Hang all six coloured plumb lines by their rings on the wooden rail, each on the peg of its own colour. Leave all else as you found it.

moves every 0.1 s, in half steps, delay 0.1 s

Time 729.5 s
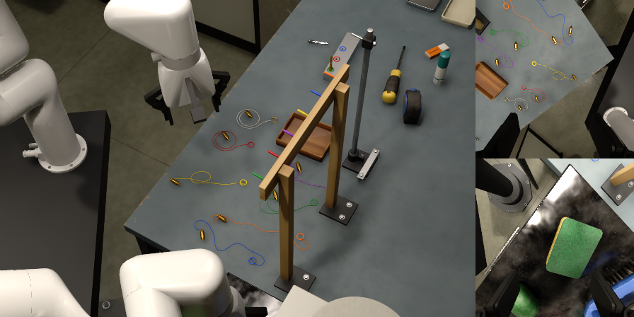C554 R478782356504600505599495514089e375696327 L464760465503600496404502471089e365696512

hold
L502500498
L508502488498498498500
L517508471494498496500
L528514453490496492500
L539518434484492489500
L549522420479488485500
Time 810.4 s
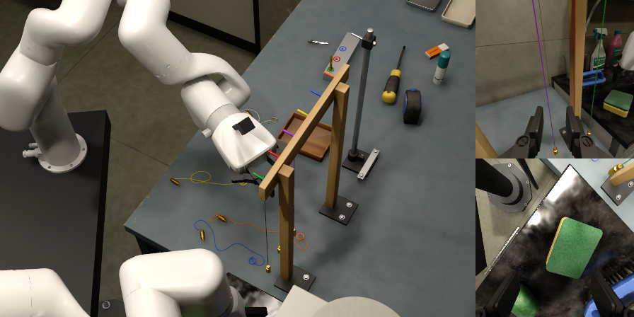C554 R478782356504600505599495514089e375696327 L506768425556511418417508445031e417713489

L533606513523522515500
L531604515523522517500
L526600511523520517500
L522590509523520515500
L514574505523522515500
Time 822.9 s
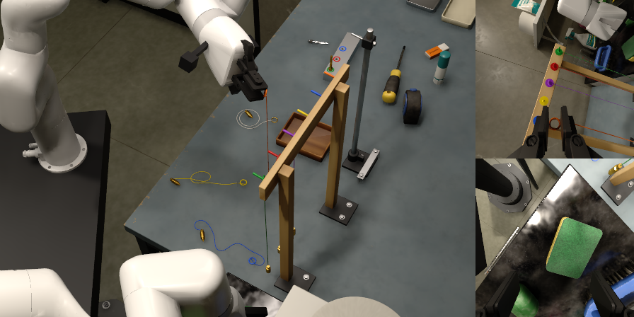C554 R478782356504600505599495514089e375696327 L499724449545502411470595487016e403703499

L573500533
L563500530
L547500522
L531502515
L514498505
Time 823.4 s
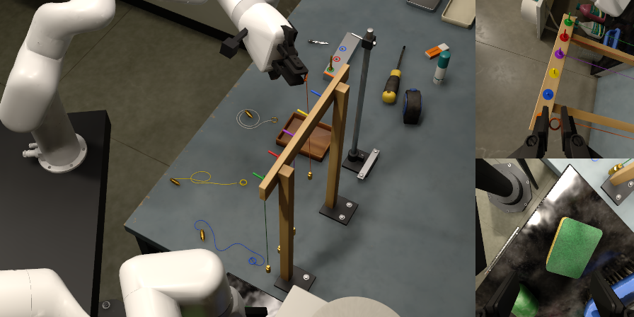C554 R478782356504600505599495514089e375696327 L516724457544501410472595487016e419714502

hold
hold
hold
L500500500
hold
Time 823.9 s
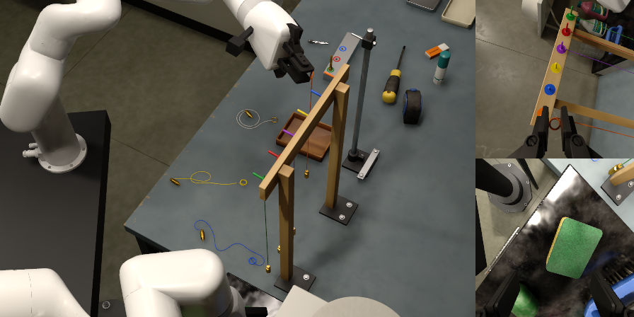C554 R478782356504600505599495514089e375696327 L518724458545501411472595487016e421716502

hold
hold
hold
hold
hold
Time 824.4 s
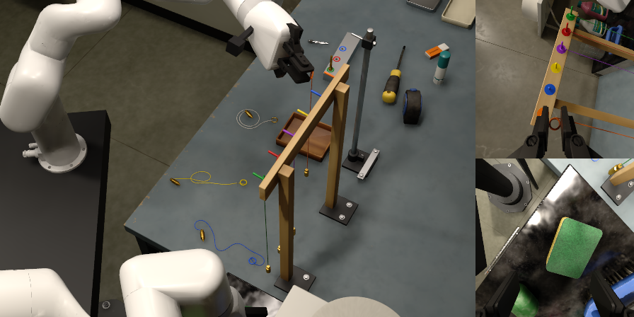C554 R478782356504600505599495514089e375696327 L518724458545501411472595487016e421716502

hold
hold
hold
hold
hold
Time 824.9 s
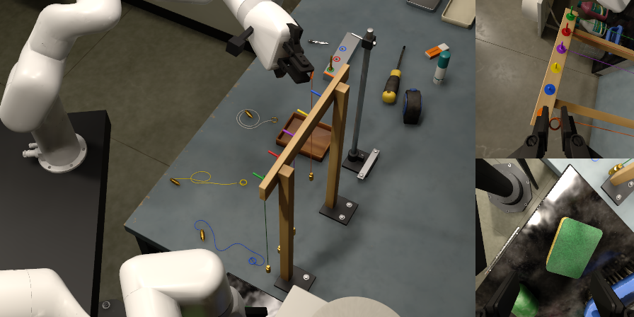C554 R478782356504600505599495514089e375696327 L518724458545501411472595487016e421716502

hold
hold
hold
hold
hold
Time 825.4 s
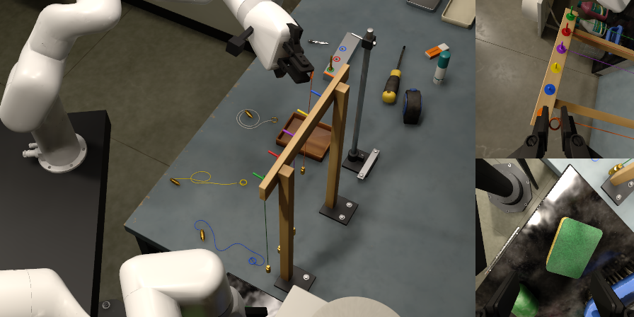C554 R478782356504600505599495514089e375696327 L518724458545501411472595487016e421716502

hold
hold
hold
hold
hold
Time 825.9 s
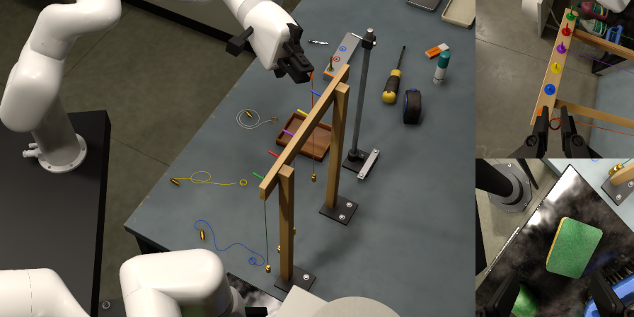C554 R478782356504600505599495514089e375696327 L518724458545501411472595487016e421716502

hold
hold
hold
hold
hold
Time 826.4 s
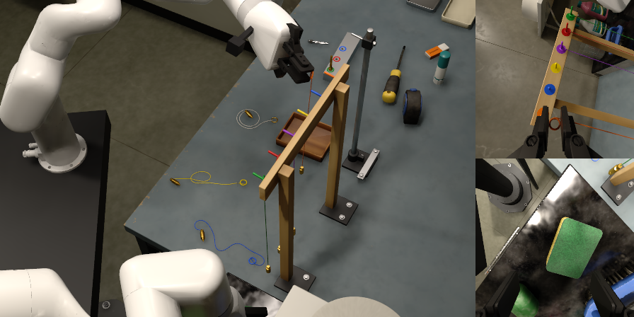C554 R478782356504600505599495514089e375696327 L518724458545501411472595487016e421716502

L500492500
L500486498
L504478496
L510478494
L514480491
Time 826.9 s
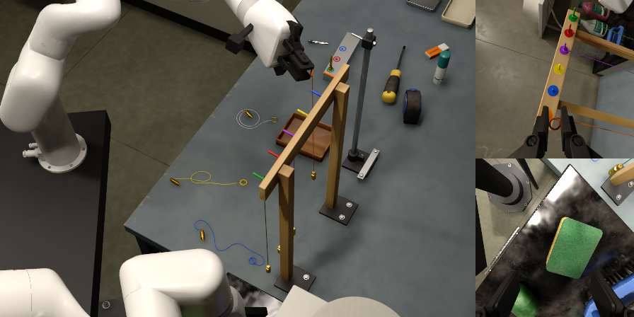C554 R478782356504600505599495514089e375696327 L518722457545501411472595487016e421715502

L516488491
L516494491
L518500491
L516502491
L516502489
